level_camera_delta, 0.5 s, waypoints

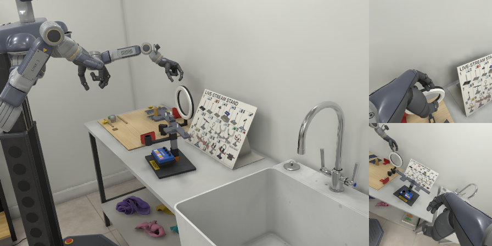R -347 332 1307, -8 98 16, 90 0 44, 35, tips 15 22 125, 23 71 125, 7 72 125, -10 41 66, -22 39 59. L -87 523 2064, 22 85 -47, -90 -1 -43, 32, tips 15 -23 124, 24 -71 125, 6 -71 125, -10 -40 66, -21 -39 59. Base. Camera 828, -3 36 93, 100 8 0

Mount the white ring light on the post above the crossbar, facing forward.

R500500500500500500501t500500500r500500500l500500499 L510511565496494497501t500500500i500499500m500500500r500500500l500500500 B500500500
